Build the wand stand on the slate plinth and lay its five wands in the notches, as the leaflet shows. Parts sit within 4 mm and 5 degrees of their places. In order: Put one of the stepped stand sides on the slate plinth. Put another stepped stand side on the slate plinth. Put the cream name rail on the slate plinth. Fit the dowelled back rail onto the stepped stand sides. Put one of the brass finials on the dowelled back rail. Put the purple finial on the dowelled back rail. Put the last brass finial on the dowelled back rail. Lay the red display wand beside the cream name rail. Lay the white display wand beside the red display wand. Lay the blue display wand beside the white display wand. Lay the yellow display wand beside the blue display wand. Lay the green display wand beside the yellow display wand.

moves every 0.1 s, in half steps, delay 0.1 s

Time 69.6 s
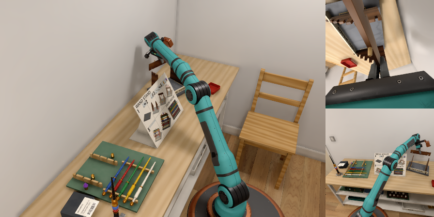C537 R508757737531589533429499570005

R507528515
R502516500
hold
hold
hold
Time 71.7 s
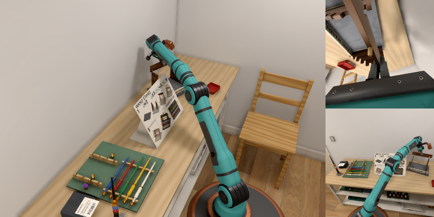C537 R510765742532589531431500572005

R500526498
R500532498
R502536498
R501534496
R501530496
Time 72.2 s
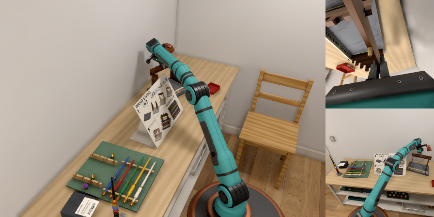C537 R510772742532589531431500572005

R502518498
hold
hold
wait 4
R500498498500500500517
hold
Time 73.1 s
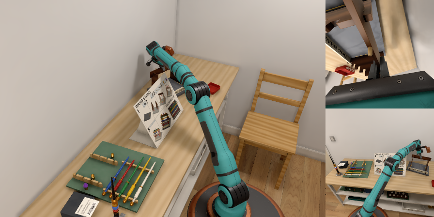C537 R510776742533589531431500572005

hold
hold
hold
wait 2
R494480491
R489460484
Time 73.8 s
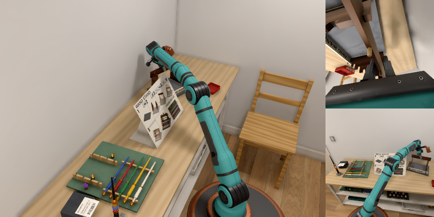C537 R510776742533589531431500572022

R479436473
R473422462500496500500
R464422437500486500500
R462430411500476500500
R457442388500470502500
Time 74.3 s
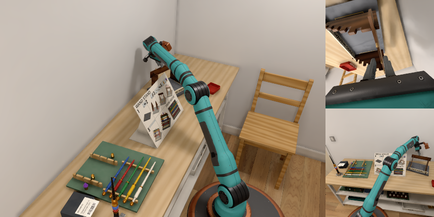C537 R504763734531589533427500569022

R458452380500466502514
R456462378500462500500
R456466378500458500500
R453470376498456500500
R454474378498454502500
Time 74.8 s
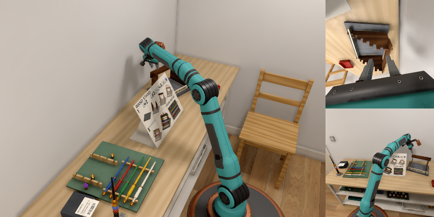C537 R494754707521589541411500545036

R454478380498454502500
R455480384498454502500
R457482388498456500500
R456486392498454500500
R456488394498454500500
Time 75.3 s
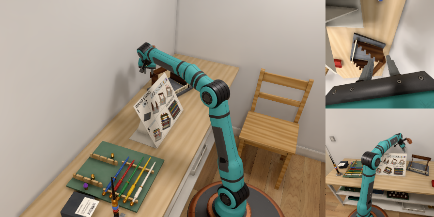C537 R483749682505590544401500511036

R456490394498454502500
R459490396498456502500
R459492398498456502500
R459494400498454500500
R459494400500454500500
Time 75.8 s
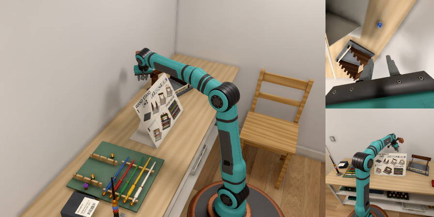C537 R473748658489590542403500475036

R459496400500454500500
R461498399500454500500
R462498401498454500500
R462500403498454500500
R460502404498454502500
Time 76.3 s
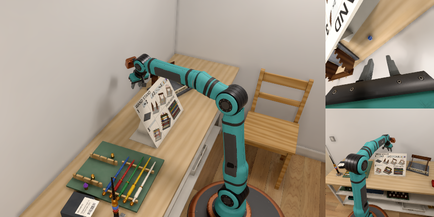C537 R464748636475590536418501442036

R460504404498454502500
R462504401498454502500
R462504403500456500500
R462508403500454500500
R462510403500454502500
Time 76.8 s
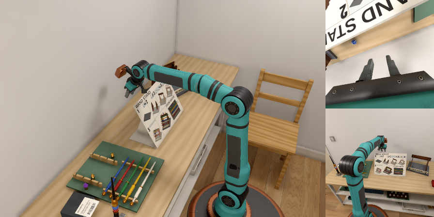C537 R455749615464590525444501417036

R462510401498454502500
R463512399498454502500
R461514399498454502500
R463516399498454502500
R463518399498454502500
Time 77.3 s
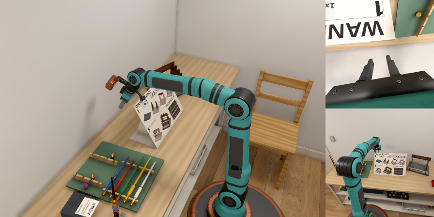C537 R447753592457589511477500403036

R463518397498454502500
R463520397498454502500
R463524395498454502500
R462528393498454502500
R464532391498454502500
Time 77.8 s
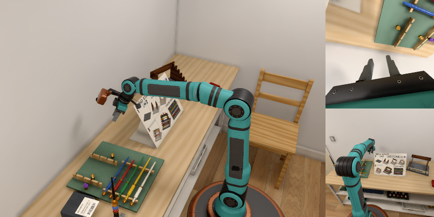C537 R438758569454589495512500401036

R463534387498454500500
R463538385498454500500
R463544383498456500500
R464548380498456502500
R466554380498456502500
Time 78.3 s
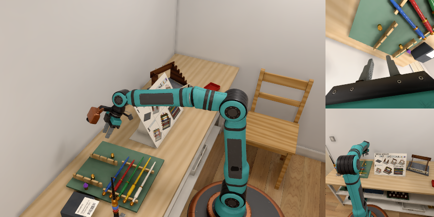C537 R430767543459589479546501411036

R468558382498458500500
R471564387498462500500
R473568395498466500500
R478566413498472500500
R482560432498478500500
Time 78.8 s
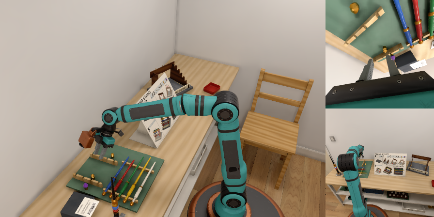C537 R423781518466588467571501429036

R486550456498486500500
R489536475
R494520491
hold
hold
